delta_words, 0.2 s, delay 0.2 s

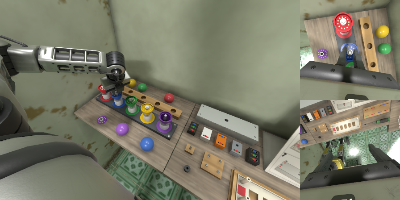R 378 106 -59, 0 100 0, 84 0 -55, 110. L -164 393 441, -24 91 35, 82 0 57, 21. Base. Head 33 46. Camera 1317, 0 72 70, 100 0 0

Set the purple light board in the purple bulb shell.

R right 0 L left 20 up 22 near 26 tipnear 6 tipright 4 B500500500 E500500
